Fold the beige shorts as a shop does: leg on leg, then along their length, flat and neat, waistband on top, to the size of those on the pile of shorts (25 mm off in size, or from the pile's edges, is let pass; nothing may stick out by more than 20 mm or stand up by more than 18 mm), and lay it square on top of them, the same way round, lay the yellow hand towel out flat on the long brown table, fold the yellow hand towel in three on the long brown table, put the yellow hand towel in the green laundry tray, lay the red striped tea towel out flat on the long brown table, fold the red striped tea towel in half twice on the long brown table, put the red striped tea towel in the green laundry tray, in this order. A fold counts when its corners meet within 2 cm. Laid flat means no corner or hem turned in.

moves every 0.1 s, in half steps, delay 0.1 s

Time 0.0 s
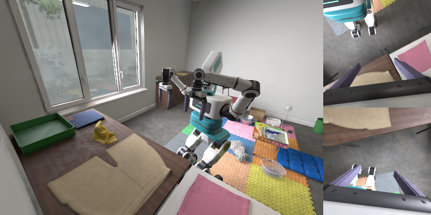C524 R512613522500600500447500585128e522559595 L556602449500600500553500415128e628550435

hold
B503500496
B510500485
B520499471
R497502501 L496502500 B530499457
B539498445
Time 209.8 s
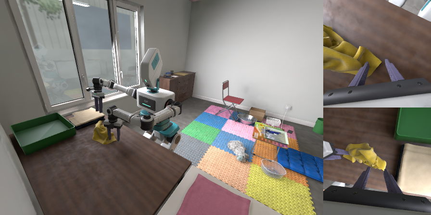C524 R367636519498599483420508560051e371596600 L411677474495600500599505490060e481613440

L500512500
L500508500
hold
hold
L496508500500500500492
L493508502500500500485
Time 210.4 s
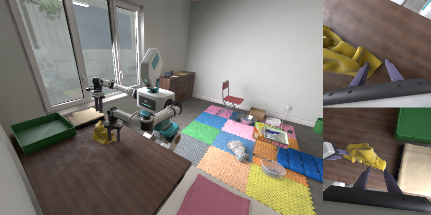C524 R367636519498598483420508560051e371596600 L411679475495600500599505490060e481614440

L489506500
L487506501501500503481
L491506501
L491506501499500502492
L491506501499500502500
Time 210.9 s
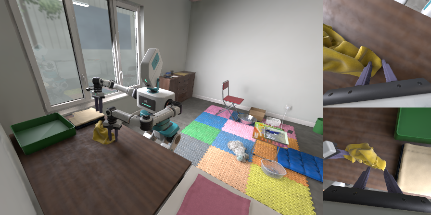C524 R368636519498599483420508560051e371596600 L409679475494600501599506490038e480614441

L491506501499500502495
L491506501
L493506502501500503494
L493506502
L494506500501500503494
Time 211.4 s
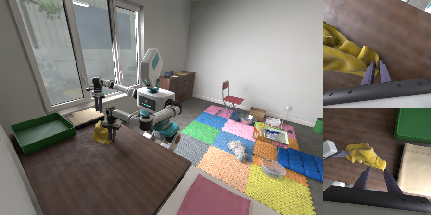C524 R367636519498598483420508560051e371596600 L407679475492600500599508490018e480614441

L491506501
L493506502499500502500
hold
hold
hold
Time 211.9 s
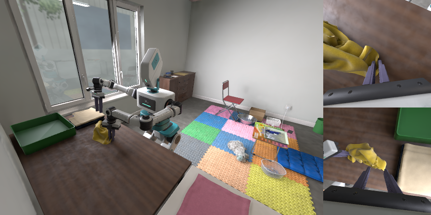C524 R368636519498598483420508560051e371596600 L405679475490599500599510490012e480614442

L496506500500500500497
L494506500
L491506501
L491504501
L496506500501500498497
hold
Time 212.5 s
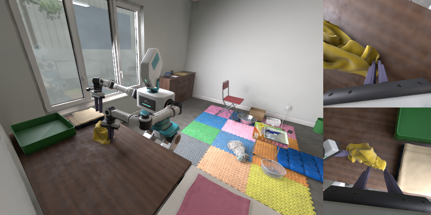C524 R367636519498599483420508560051e371596600 L404678475490599501599510490005e479614443

hold
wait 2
L500492500
L500480500
L500472500
L499468502
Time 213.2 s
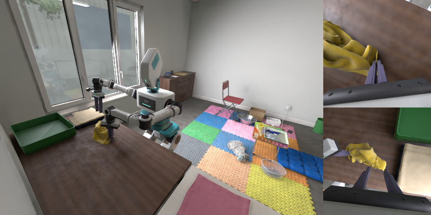C524 R367636519498599483420508560051e371596600 L404676475490600501599510490005e478613443

L499468502
L501466498499500502500
R497496497496500499500 L504450491498496506500
R496492494493500495500 L505434482497492507500
R494492493492500493500 L503424480495490509500
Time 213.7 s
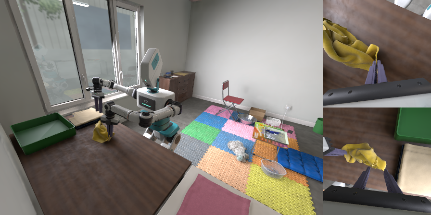C524 R367636518498598482420509560051e371596601 L404666474488599500599512491005e479608442

R494494493491500495500 L504424478495490509500
R496492494491498495500 L504426478495490509500
R494490493491498495500 L504426478495490509500
R494492493491500495500 L505424481495490509500
R496494494491500495500 L506424479494490510500
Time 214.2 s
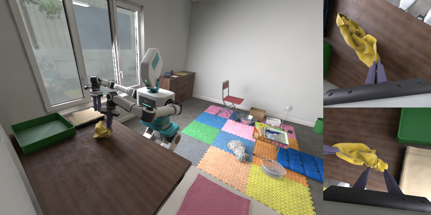C524 R366633516504597474421519558051e371598603 L405645469480598493598520500004e484597439

R494492493491500495500 L504426478494488510500
R494492493491500495500 L504426478496488509500
R494494493491500495500 L504426478495490509500
R495492492492500493500 L505424476494490510500
R498490489490498492500 L510422469493490512500
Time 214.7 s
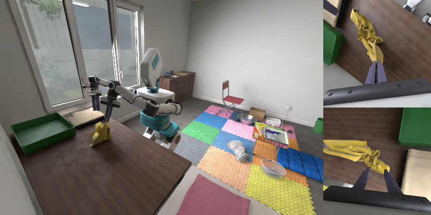C524 R364632515509594466422528556051e372599604 L406624463472595486595529508004e488586439

R502490484490498494500 L515420461492490516500
R503490482490500494500 L518420458491492518500
R503490482490500492500 L518420458491492518500
R503492482492500493500 L518420458491490518500
R501490481492498493500 L518418458491490518500
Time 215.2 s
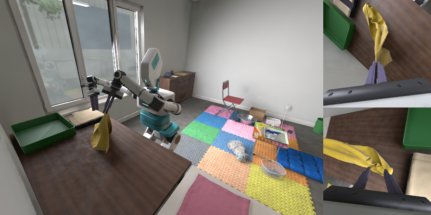C524 R364629510517589457424539552051e372600604 L411600451458588475588546514004e499575437

R503490482490498492500 L518418458491490518500
R502490484490500492500 L518420458491490518500
R502490484490500494500 L518420458489490517500
R503490482490500494500 L517418455489490517500
R503490482490500492500 L517418455491492518500
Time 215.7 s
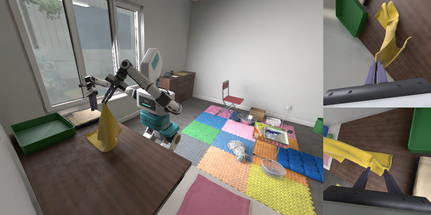C524 R365626506523584451426548548051e371600604 L416580441449578465579559517004e506569437

R502490484490498492500 L518420458491492518500
R503490482490498492500 L518418458490490520500
R502492484492500493500 L517424462491490518500
R500496489495500496500 L509454476494494510500
R500498496 L503484493
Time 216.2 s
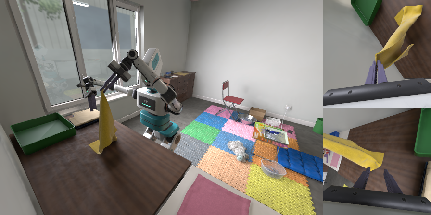C524 R366623501529577444430557543051e371601603 L421558429440566454566573518004e513563439

hold
L500500500
hold
hold
hold
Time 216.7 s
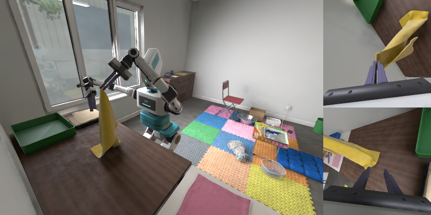C524 R366623500530577443430558542051e371601603 L421556428440564453565574517004e514563439

hold
hold
hold
hold
hold
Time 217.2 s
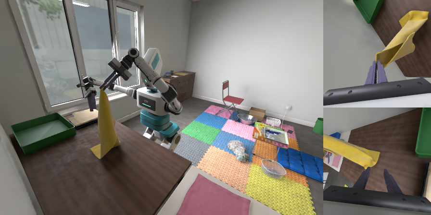C524 R366623500530577443430558542051e371601603 L421556428440564453565574517004e514563439

hold
hold
hold
hold
hold
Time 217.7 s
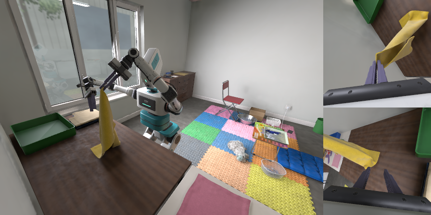C524 R366623500530577443430558542051e371601603 L421556428440564453565574517004e514563439

hold
hold
hold
hold
hold
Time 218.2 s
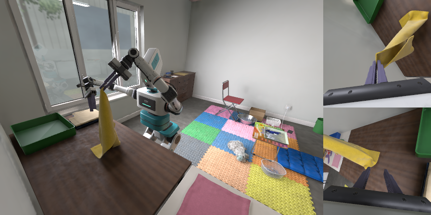C524 R366623500530577443430558542051e371601603 L421556428440564453565574517004e514563439

hold
hold
hold
hold
hold
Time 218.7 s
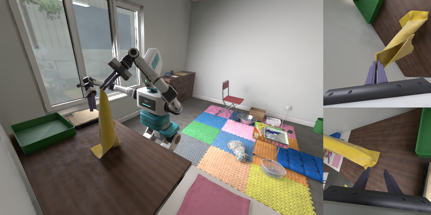C524 R366623500530577443430558542051e371601603 L421556428440564453565574517004e514563439

hold
hold
hold
R516496498502512490497
R531492493503524480500
R536490490502530477500
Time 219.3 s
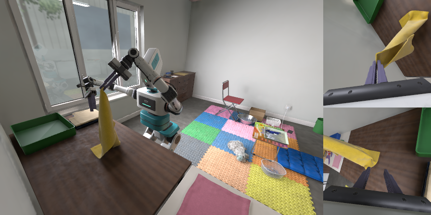C524 R367623500530576443434560545051e371601603 L421556428440565453565574517004e514563439

R536488490502530477500
R535488492505528476500
R536490490505528476500
R538492491503528475500
R538490491502528477497
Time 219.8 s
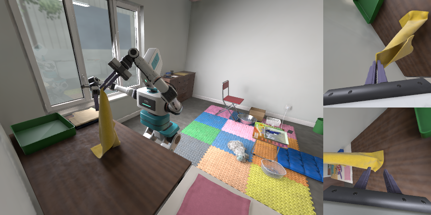C524 R377620497529572437463569562048e372602607 L421556428440565453565574517004e514563439

R535490492504528478500
R535490492505528476496
R536490490503528475500e505494508 L500500500
R536490490502528477500e505494508
R535490492502528477500e504496506
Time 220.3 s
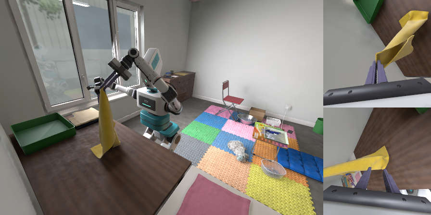C524 R387618495526568432497571570044e374602609 L421556428440565453565574517004e514563439

R535490492505528476500
R536490490505528476500
R536490490503528475497
R536490490503528475500
R536490490504528478500
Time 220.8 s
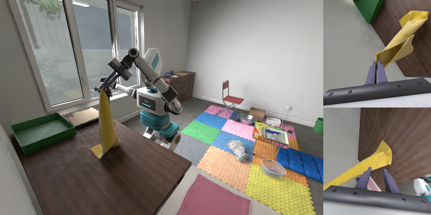C524 R397615492522566428532565569044e374600610 L421556428440565453565574517004e514563439

R536490490504528478496
R534490490503528475500
R531494482499526474500
R527496470496522473500
R523496464494520470500
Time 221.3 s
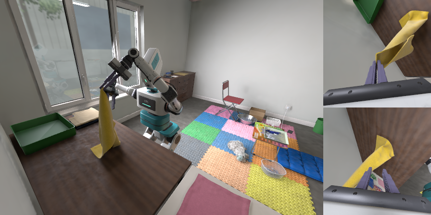C524 R406612489517563424562553558040e373597607 L421556428440564453565574517004e514563439

R522498466494520470500
R522498466494522472500e498484484
R522496466494522472500
R522496466494520472500
R522498466494520472497
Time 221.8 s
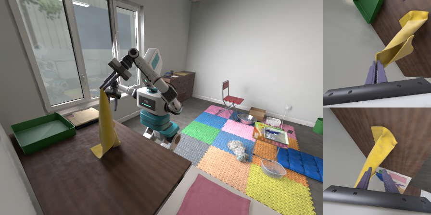C524 R412611479517554418585535540040e372593601 L421556428440565453565574517004e514563439

R523498464494522472500
R524498464494522472500
R522496466494520472500
R522496466494520470500
R522498466494522470500
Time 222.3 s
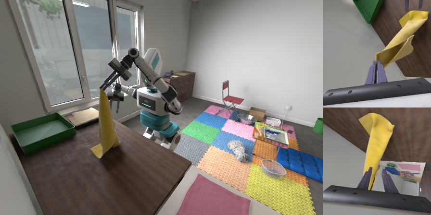C524 R419611469513545412597512521037e370589592 L421556428440564453565574517004e514563439

R522498466494522472500e499484446
R522496466494520472500
R522496466494520472497
R523496464494522470500
R521496467494520472500
